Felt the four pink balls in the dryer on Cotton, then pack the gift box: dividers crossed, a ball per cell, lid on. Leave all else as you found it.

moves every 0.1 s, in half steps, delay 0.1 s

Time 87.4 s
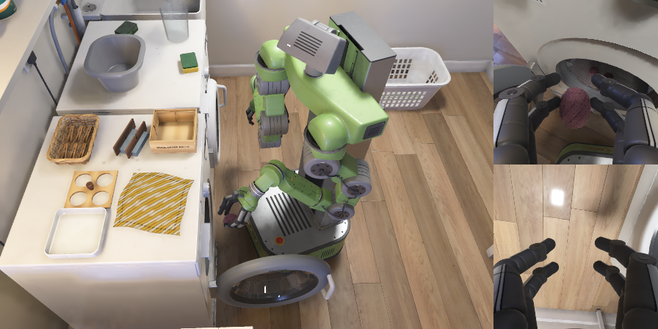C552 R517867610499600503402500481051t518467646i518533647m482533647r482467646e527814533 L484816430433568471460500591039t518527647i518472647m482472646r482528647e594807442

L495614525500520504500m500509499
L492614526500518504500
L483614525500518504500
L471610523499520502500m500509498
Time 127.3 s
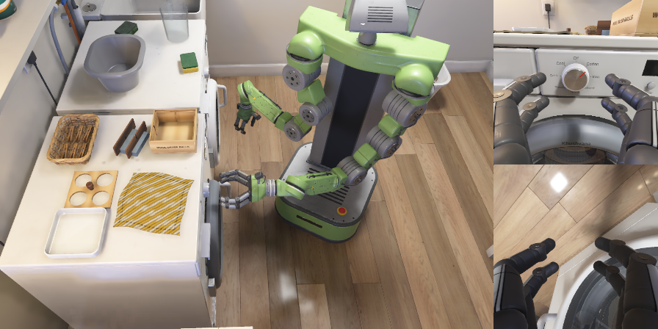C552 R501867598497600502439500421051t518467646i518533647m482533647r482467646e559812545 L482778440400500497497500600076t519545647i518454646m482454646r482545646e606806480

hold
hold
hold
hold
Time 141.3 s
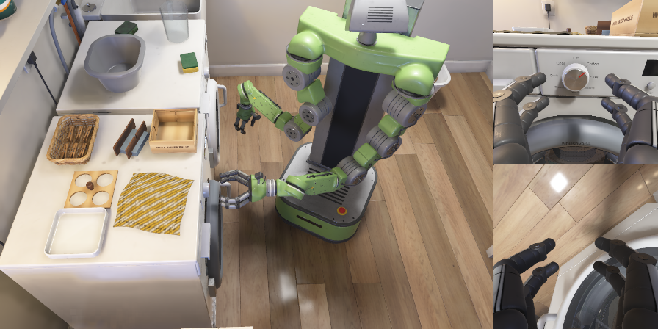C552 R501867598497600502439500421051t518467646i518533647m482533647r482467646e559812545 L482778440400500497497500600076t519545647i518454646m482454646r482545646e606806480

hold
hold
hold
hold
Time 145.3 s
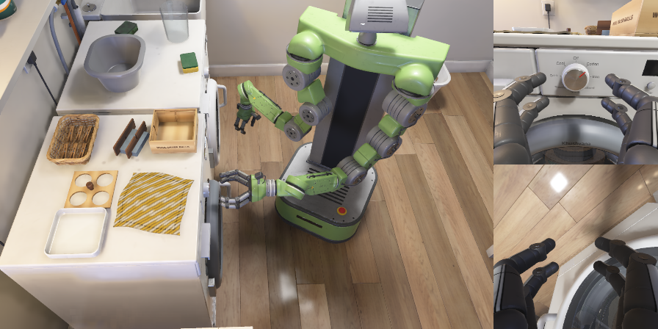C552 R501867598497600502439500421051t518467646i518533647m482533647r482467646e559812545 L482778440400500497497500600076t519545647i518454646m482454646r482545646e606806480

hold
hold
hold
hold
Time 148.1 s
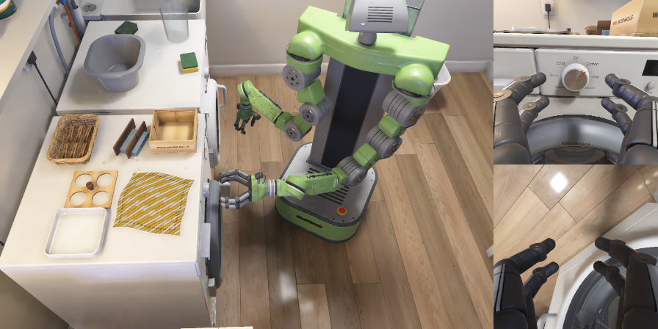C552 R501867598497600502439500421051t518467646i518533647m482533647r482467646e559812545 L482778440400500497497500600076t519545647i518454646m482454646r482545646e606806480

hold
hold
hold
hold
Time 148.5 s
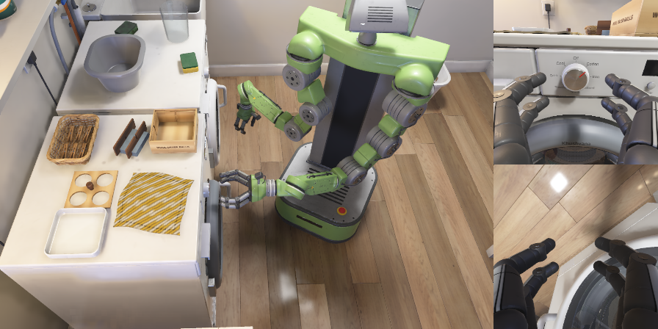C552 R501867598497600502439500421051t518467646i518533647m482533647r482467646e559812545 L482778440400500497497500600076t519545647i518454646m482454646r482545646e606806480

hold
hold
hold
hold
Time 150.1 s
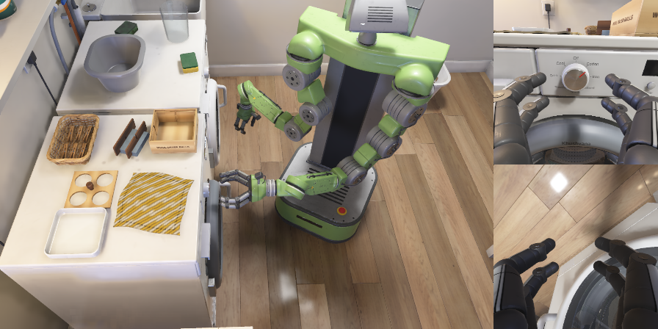C552 R501867598497600502439500421051t518467646i518533647m482533647r482467646e559812545 L482778440400500497497500600076t519545647i518454646m482454646r482545646e606806480

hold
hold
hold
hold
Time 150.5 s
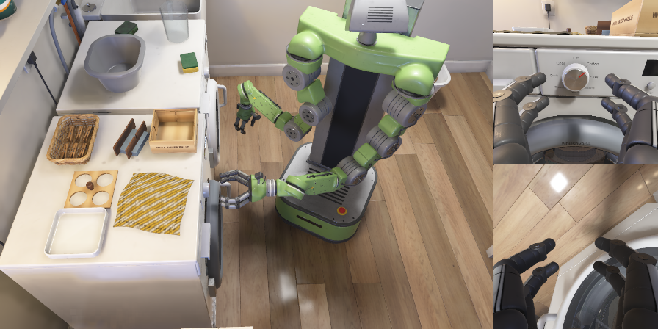C552 R501867598497600502439500421051t518467646i518533647m482533647r482467646e559812545 L482778440400500497497500600076t519545647i518454646m482454646r482545646e606806480

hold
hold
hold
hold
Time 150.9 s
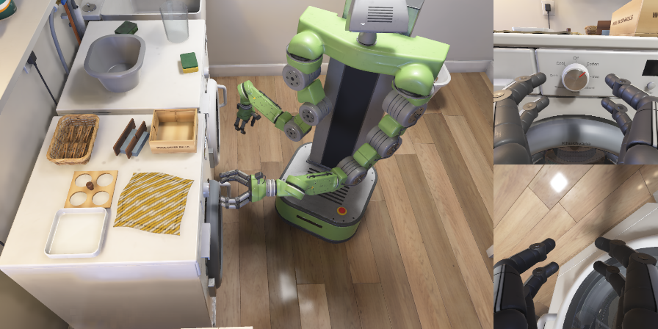C552 R501867598497600502439500421051t518467646i518533647m482533647r482467646e559812545 L482778440400500497497500600076t519545647i518454646m482454646r482545646e606806480

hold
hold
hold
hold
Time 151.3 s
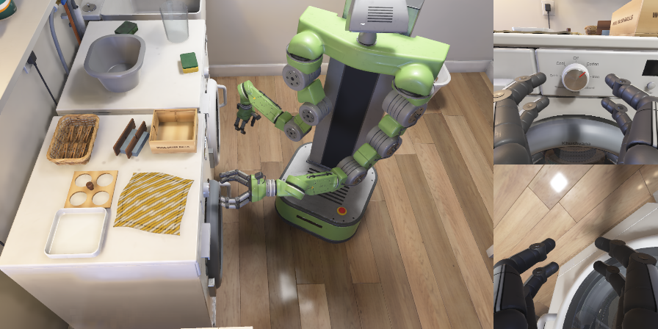C552 R501867598497600502439500421051t518467646i518533647m482533647r482467646e559812545 L482778440400500497497500600076t519545647i518454646m482454646r482545646e606806480

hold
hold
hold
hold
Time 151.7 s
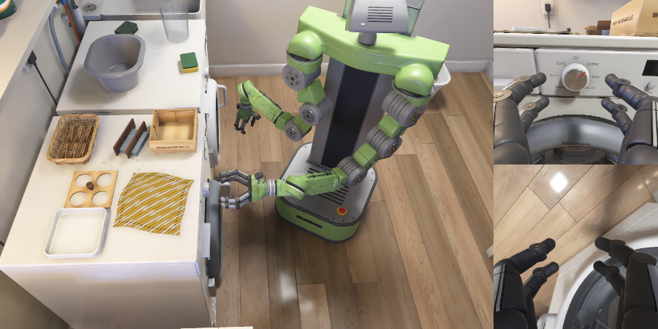C552 R501867598497600502439500421051t518467646i518533647m482533647r482467646e559812545 L482778440400500497497500600076t519545647i518454646m482454646r482545646e606806480

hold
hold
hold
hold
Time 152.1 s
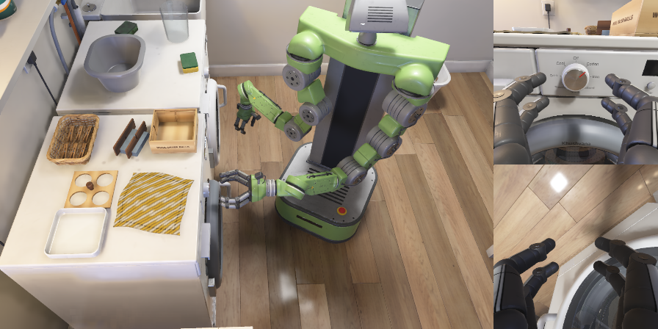C552 R501867598497600502439500421051t518467646i518533647m482533647r482467646e559812545 L482778440400500497497500600076t519545647i518454646m482454646r482545646e606806480

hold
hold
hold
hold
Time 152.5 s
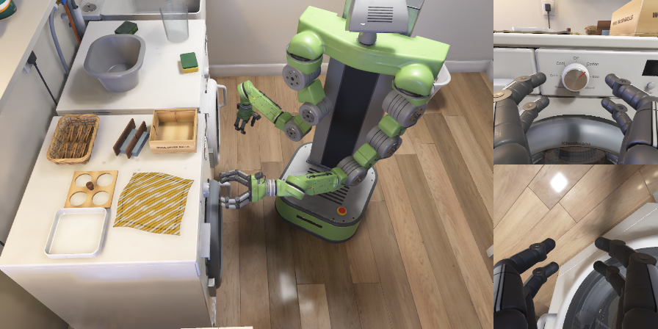C552 R501867598497600502439500421051t518467646i518533647m482533647r482467646e559812545 L482778440400500497497500600076t519545647i518454646m482454646r482545646e606806480

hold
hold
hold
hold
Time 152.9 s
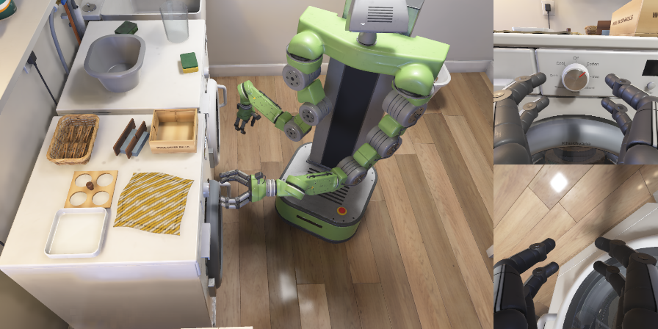C552 R501867598497600502439500421051t518467646i518533647m482533647r482467646e559812545 L482778440400500497497500600076t519545647i518454646m482454646r482545646e606806480

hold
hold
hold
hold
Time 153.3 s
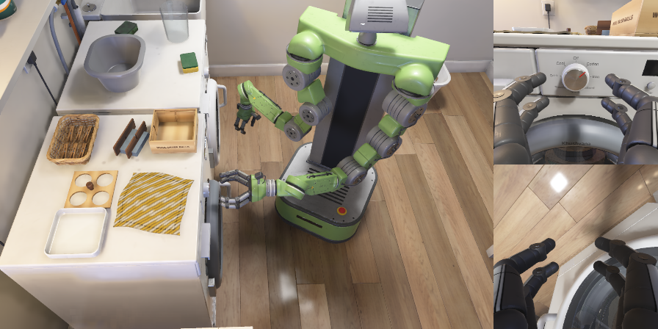C552 R501867598497600502439500421051t518467646i518533647m482533647r482467646e559812545 L482778440400500497497500600076t519545647i518454646m482454646r482545646e606806480

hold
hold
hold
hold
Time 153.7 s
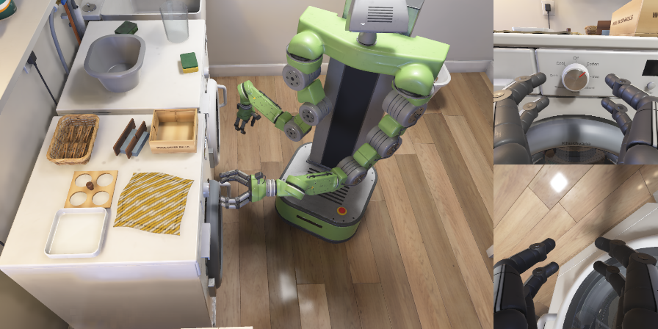C552 R501867598497600502439500421051t518467646i518533647m482533647r482467646e559812545 L482778440400500497497500600076t519545647i518454646m482454646r482545646e606806480

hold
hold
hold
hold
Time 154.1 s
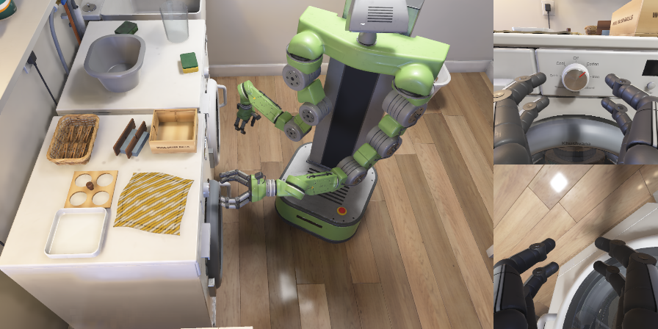C552 R501867598497600502439500421051t518467646i518533647m482533647r482467646e559812545 L482778440400500497497500600076t519545647i518454646m482454646r482545646e606806480

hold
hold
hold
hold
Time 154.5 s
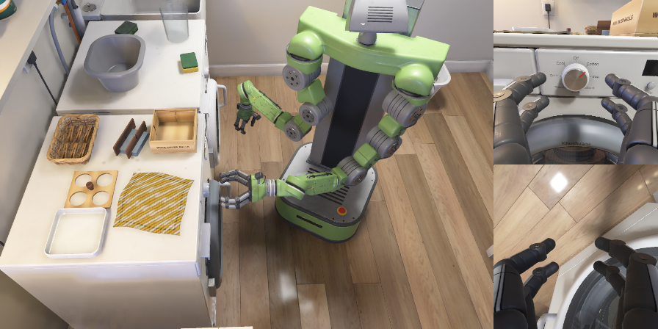C552 R501867598497600502439500421051t518467646i518533647m482533647r482467646e559812545 L482778440400500497497500600076t519545647i518454646m482454646r482545646e606806480

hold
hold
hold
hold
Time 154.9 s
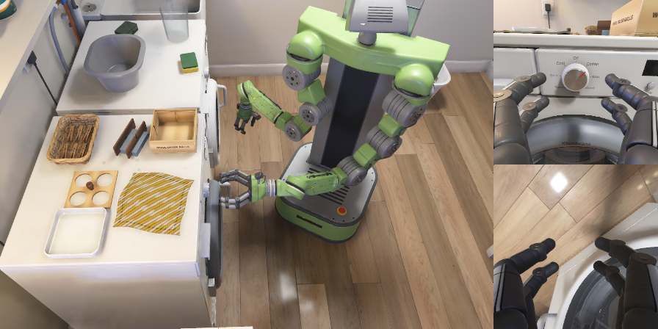C552 R501867598497600502439500421051t518467646i518533647m482533647r482467646e559812545 L482778440400500497497500600076t519545647i518454646m482454646r482545646e606806480

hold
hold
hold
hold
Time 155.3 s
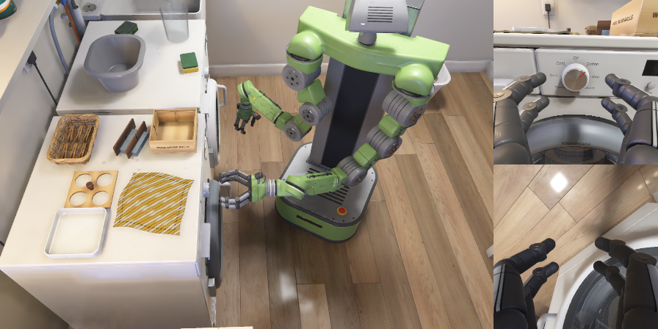C552 R501867598497600502439500421051t518467646i518533647m482533647r482467646e559812545 L482778440400500497497500600076t519545647i518454646m482454646r482545646e606806480

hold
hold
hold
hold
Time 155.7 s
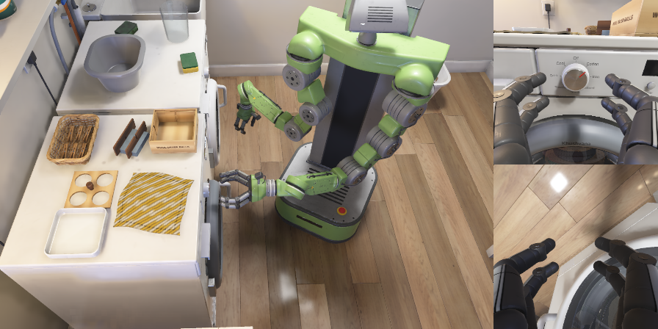C552 R501867598497600502439500421051t518467646i518533647m482533647r482467646e559812545 L482778440400500497497500600076t519545647i518454646m482454646r482545646e606806480

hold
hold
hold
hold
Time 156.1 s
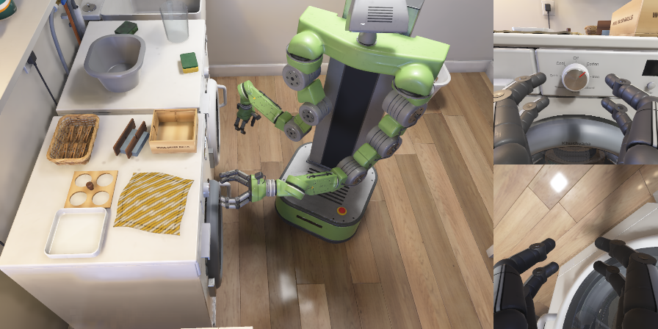C552 R501867598497600502439500421051t518467646i518533647m482533647r482467646e559812545 L482778440400500497497500600076t519545647i518454646m482454646r482545646e606806480

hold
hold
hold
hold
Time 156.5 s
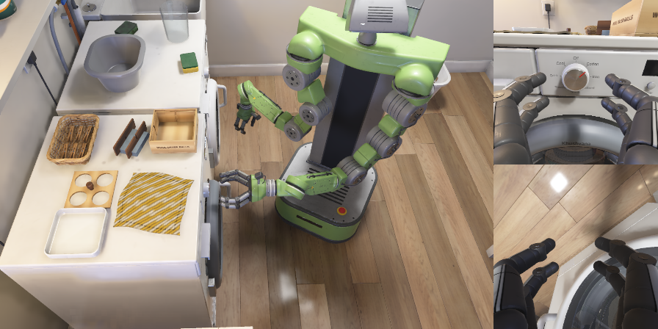C552 R501867598497600502439500421051t518467646i518533647m482533647r482467646e559812545 L482778440400500497497500600076t519545647i518454646m482454646r482545646e606806480

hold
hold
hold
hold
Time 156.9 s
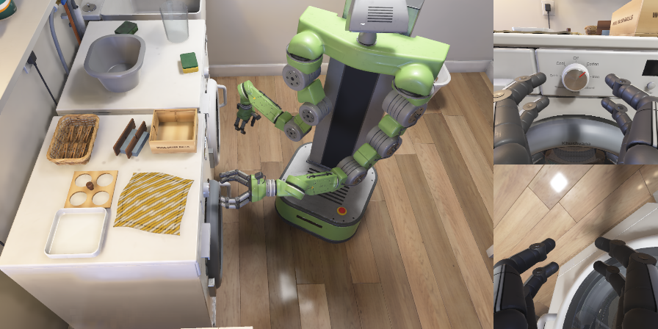C552 R501867598497600502439500421051t518467646i518533647m482533647r482467646e559812545 L482778440400500497497500600076t519545647i518454646m482454646r482545646e606806480

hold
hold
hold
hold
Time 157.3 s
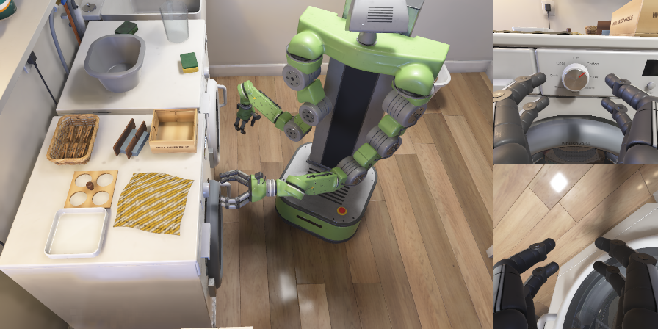C552 R501867598497600502439500421051t518467646i518533647m482533647r482467646e559812545 L482778440400500497497500600076t519545647i518454646m482454646r482545646e606806480

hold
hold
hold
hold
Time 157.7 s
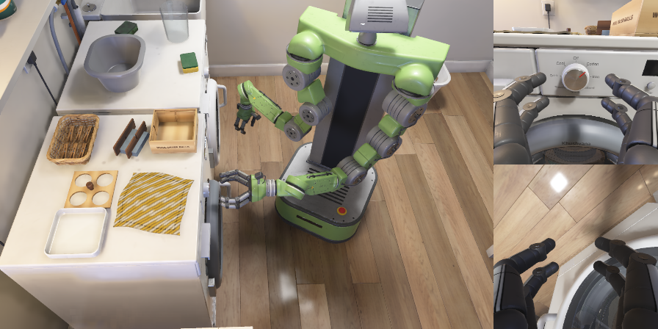C552 R501867598497600502439500421051t518467646i518533647m482533647r482467646e559812545 L482778440400500497497500600076t519545647i518454646m482454646r482545646e606806480

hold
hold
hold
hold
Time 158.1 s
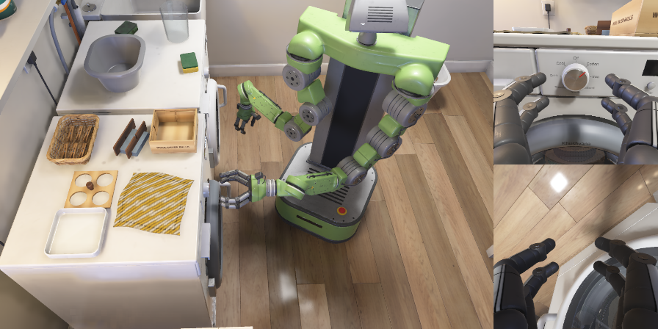C552 R501867598497600502439500421051t518467646i518533647m482533647r482467646e559812545 L482778440400500497497500600076t519545647i518454646m482454646r482545646e606806480

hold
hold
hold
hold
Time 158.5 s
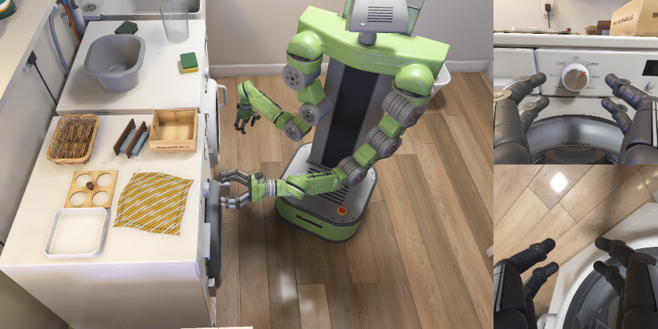C552 R501867598497600502439500421051t518467646i518533647m482533647r482467646e559812545 L482778440400500497497500600076t519545647i518454646m482454646r482545646e606806480

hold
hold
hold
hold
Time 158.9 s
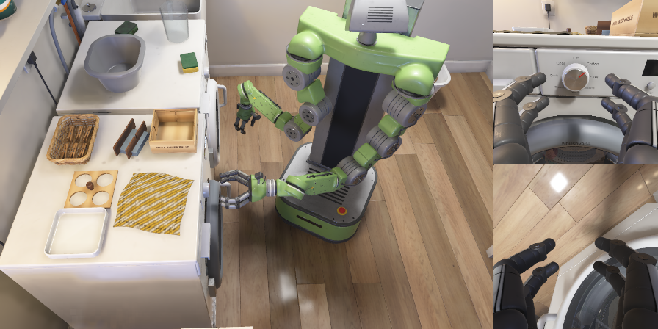C552 R501867598497600502439500421051t518467646i518533647m482533647r482467646e559812545 L482778440400500497497500600076t519545647i518454646m482454646r482545646e606806480

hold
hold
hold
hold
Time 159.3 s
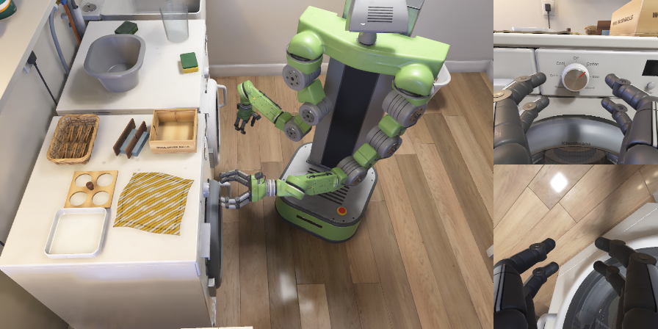C552 R501867598497600502439500421051t518467646i518533647m482533647r482467646e559812545 L482778440400500497497500600076t519545647i518454646m482454646r482545646e606806480

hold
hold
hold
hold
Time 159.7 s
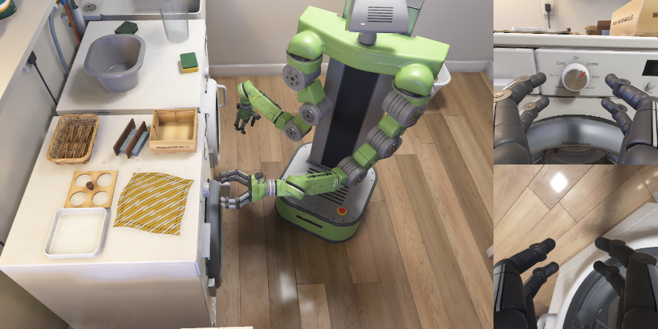C552 R501867598497600502439500421051t518467646i518533647m482533647r482467646e559812545 L482778440400500497497500600076t519545647i518454646m482454646r482545646e606806480

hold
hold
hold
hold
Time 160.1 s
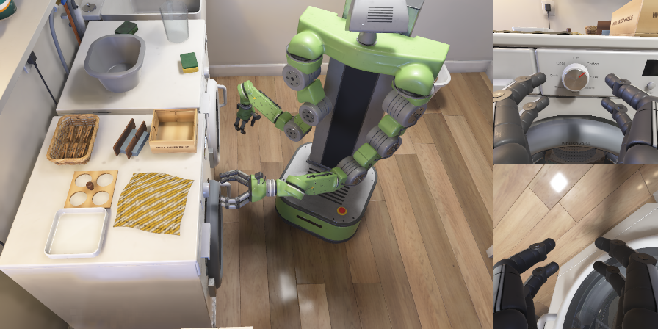C552 R501867598497600502439500421051t518467646i518533647m482533647r482467646e559812545 L482778440400500497497500600076t519545647i518454646m482454646r482545646e606806480

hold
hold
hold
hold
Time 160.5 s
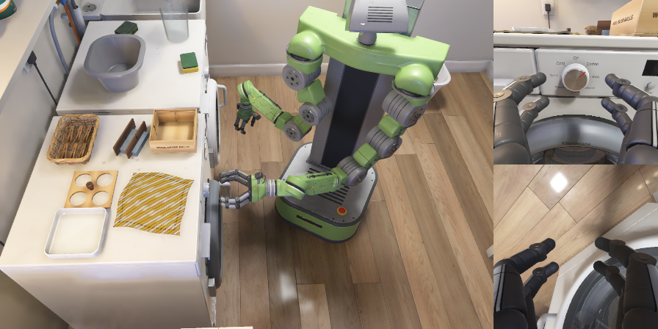C552 R501867598497600502439500421051t518467646i518533647m482533647r482467646e559812545 L482778440400500497497500600076t519545647i518454646m482454646r482545646e606806480

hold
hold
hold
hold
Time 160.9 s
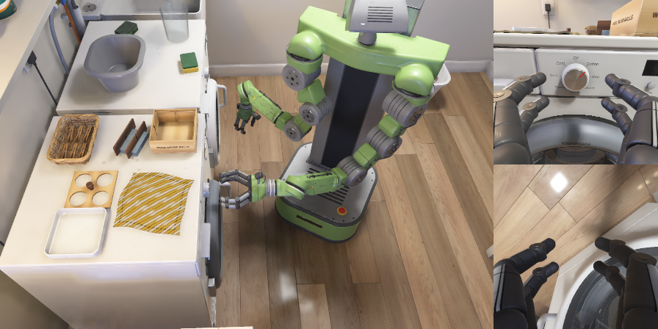C552 R501867598497600502439500421051t518467646i518533647m482533647r482467646e559812545 L482778440400500497497500600076t519545647i518454646m482454646r482545646e606806480

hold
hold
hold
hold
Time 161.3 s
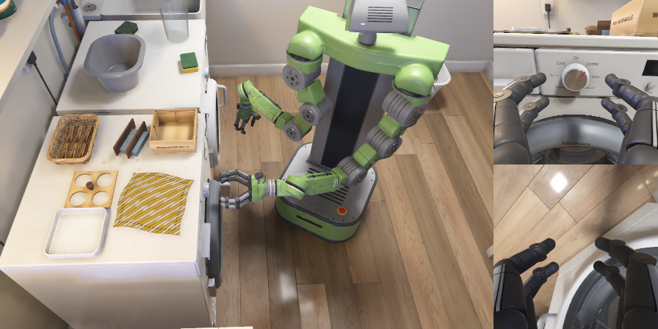C552 R501867598497600502439500421051t518467646i518533647m482533647r482467646e559812545 L482778440400500497497500600076t519545647i518454646m482454646r482545646e606806480

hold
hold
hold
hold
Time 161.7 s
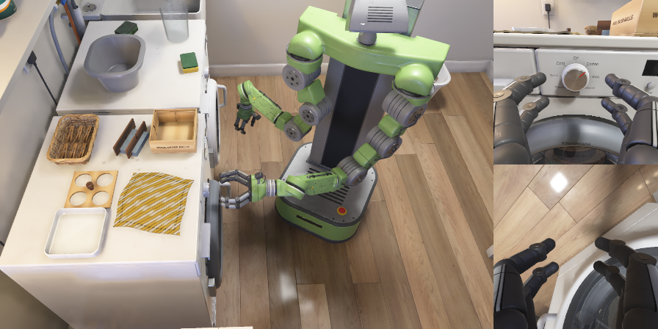C552 R501867598497600502439500421051t518467646i518533647m482533647r482467646e559812545 L482778440400500497497500600076t519545647i518454646m482454646r482545646e606806480

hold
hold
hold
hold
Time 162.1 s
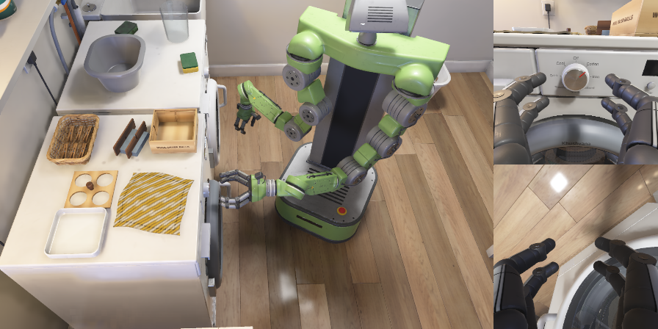C552 R501867598497600502439500421051t518467646i518533647m482533647r482467646e559812545 L482778440400500497497500600076t519545647i518454646m482454646r482545646e606806480

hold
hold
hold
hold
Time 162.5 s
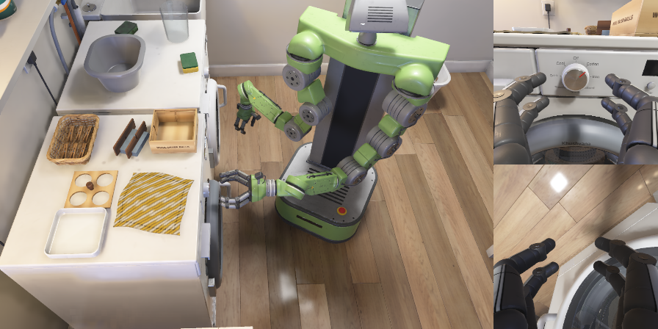C552 R501867598497600502439500421051t518467646i518533647m482533647r482467646e559812545 L482778440400500497497500600076t519545647i518454646m482454646r482545646e606806480

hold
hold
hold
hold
